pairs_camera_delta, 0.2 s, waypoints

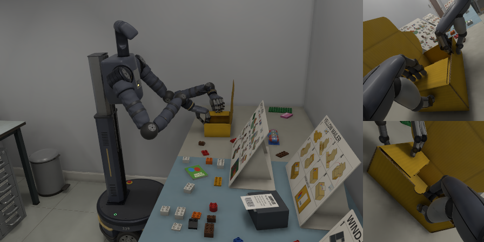R 143 12 1826, 26 91 33, 96 -27 1, 0, tips 17 44 122, 21 56 125, 6 53 125, -12 49 121, -27 49 109. L 224 -59 1933, 12 98 -15, -17 17 97, 47, tips 15 -17 124, 21 -79 126, 4 -78 125, -13 -79 122, -28 -81 109. Base. Camera 726, -5 -93 -36

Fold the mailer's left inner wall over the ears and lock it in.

R: position x=-1 y=+11 z=+4 rotation rx=-0.1 ry=-0.3 rz=+1.2 thumb thumb_x=+5 thumb_y=+37 thumb_z=-24 index index_x=-2 index_y=-25 index_z=-13 middle middle_x=-1 middle_y=-12 middle_z=-6 ring ring_x=+1 ring_y=-5 ring_z=-2 little little_x=+0 little_y=+0 little_z=+0 | L: position x=+5 y=+6 z=+0 rotation rx=+3.4 ry=+8.3 rz=-2.7 grip=-3 thumb thumb_x=-1 thumb_y=+0 thumb_z=+0 index index_x=+0 index_y=+1 index_z=+0 middle middle_x=+0 middle_y=+1 middle_z=+0 ring ring_x=+0 ring_y=+3 ring_z=+0 little little_x=+0 little_y=+3 little_z=+0
